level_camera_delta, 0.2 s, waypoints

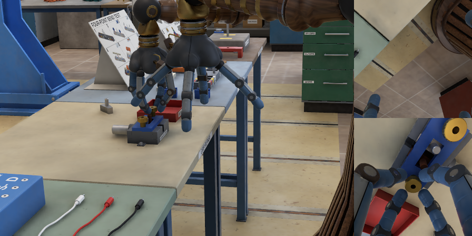R -91 470 1698, 0 100 0, -89 0 46, 34, tips 0 -27 179, 26 0 179, 0 27 179, -27 0 179. L 31 381 1324, 0 100 0, 22 0 98, 195, tips 0 110 179, 146 0 157, 0 -110 179, -146 0 157. Base. Camera 1352, -1 29 96, 100 4 0

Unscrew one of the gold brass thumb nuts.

R500500501500550501501t500499500i500500500m500500500r500500499 L500500500500500500500t500500500i500500500r500500500
